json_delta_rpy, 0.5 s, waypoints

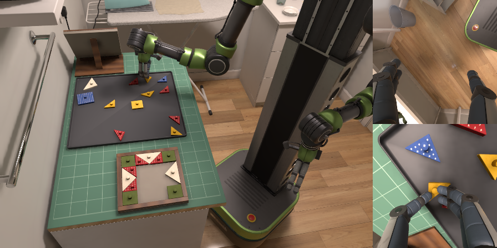R 300 -584 34, 0 0 -100, 80 59 0, 10, tips 0 -14 145, 12 13 147, -12 13 147. L 212 239 21, 37 24 -90, -89 -20 -41, 126, tips 0 75 145, 12 -74 147, -12 -74 147. Base. Camera 895 369 870, -47 -50 -73, -76 64 5

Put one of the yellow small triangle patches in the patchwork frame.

{"right": {"position": {"x": 0.8, "y": 0.3, "z": -1.4}, "grip": 0.00, "thumb": {"thumb_x": 0.0, "thumb_y": 5.0, "thumb_z": 0.0}, "index": {"index_x": 0.0, "index_y": -5.0, "index_z": 0.0}, "middle": {"middle_x": 0.0, "middle_y": -5.0, "middle_z": 0.0}}, "left": {"position": {"x": 0.0, "y": 0.2, "z": -0.1}, "rotation": {"roll": 0.0, "pitch": 0.1, "yaw": 0.0}}, "base": {"forward": 0.2, "left": 0.0, "turn_left": 0.0}}
